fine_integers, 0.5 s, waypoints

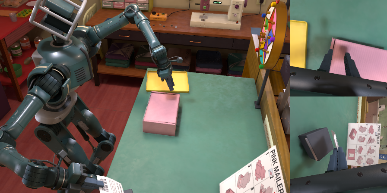R 400 -606 1068, 73 38 -57, 50 26 82, 0. L 561 98 1003, 34 2 -94, 0 -100 -2, 30. Base. Camera 658 -1123 1848, -15 78 -60, 98 19 -1
40050,-60552,106754,12517,20695,10875,0,56139,9774,100272,-30754,-1,-5441,2990,0,0,0

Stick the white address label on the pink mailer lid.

46250,-41813,106704,13910,19437,10211,0,56145,9783,100274,-30755,1,-5442,2990,11,0,1
